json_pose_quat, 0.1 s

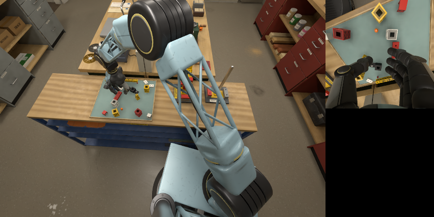R 465 640 953, 0 -1 -100, 17 99 -1, 37, tips 0 -31 176, 30 29 178, 0 29 178, -30 29 178. Base. Camera 3 222 1701, 47 13 -87, 28 -96 0
{"arm": {"position": [0.465, 0.640, 0.953], "rotation": [0.000, 0.084, 0.996, -0.006], "gripper": 0.037, "thumb": [0.000, -0.031, 0.176], "index": [0.030, 0.029, 0.178], "middle": [0.000, 0.029, 0.178], "ring": [-0.030, 0.029, 0.178]}, "base": [0.000, 0.000, 0.000]}

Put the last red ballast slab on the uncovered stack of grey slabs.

{"arm": {"position": [0.455, 0.683, 0.916], "rotation": [0.003, 0.053, 0.999, -0.001], "thumb": [0.000, -0.032, 0.176], "index": [0.030, 0.029, 0.179], "ring": [-0.030, 0.028, 0.178]}}
